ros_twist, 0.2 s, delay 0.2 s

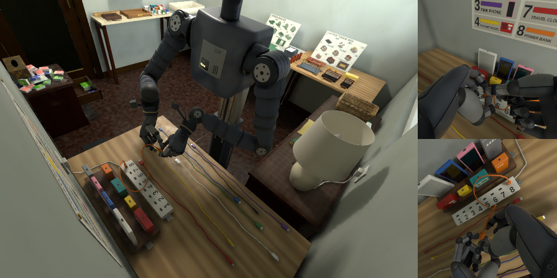R 411 15 210, -2 84 -54, 52 -46 -72, 15, tips 15 26 125, 15 67 126, 6 44 74, -10 40 66, -22 39 60. L 413 34 190, 56 -42 -72, -69 -71 -12, 3, tips 18 -34 106, 19 -57 108, 7 -45 63, -10 -43 56, -22 -42 51. Base. Camera 708 497 856, -56 -42 -72, -69 71 12

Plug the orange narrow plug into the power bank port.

right_twist: {linear: {x: 0.001, y: 0.003, z: -0.003}, angular: {x: 0.01, y: 0.01, z: -0.02}}
right_gripper: {position: 0.012}
right_thumb: {thumb_x: 0.000, thumb_y: 0.015, thumb_z: 0.000}
right_index: {index_x: 0.000, index_y: -0.016, index_z: 0.000}
right_middle: {middle_x: 0.000, middle_y: 0.000, middle_z: 0.000}
right_ring: {ring_x: 0.000, ring_y: 0.000, ring_z: 0.000}
right_little: {little_x: 0.000, little_y: 0.000, little_z: 0.000}
left_twist: {linear: {x: 0.000, y: 0.000, z: 0.000}, angular: {x: 0.00, y: 0.00, z: 0.00}}
left_gripper: {position: 0.000}
left_thumb: {thumb_x: 0.000, thumb_y: 0.000, thumb_z: 0.000}
left_index: {index_x: 0.000, index_y: 0.000, index_z: 0.000}
left_middle: {middle_x: 0.000, middle_y: 0.000, middle_z: 0.000}
left_ring: {ring_x: 0.000, ring_y: 0.000, ring_z: 0.000}
left_little: {little_x: 0.000, little_y: 0.000, little_z: 0.000}
cmd_vel: {linear: {x: 0.000, y: 0.000}, angular: {z: 0.00}}
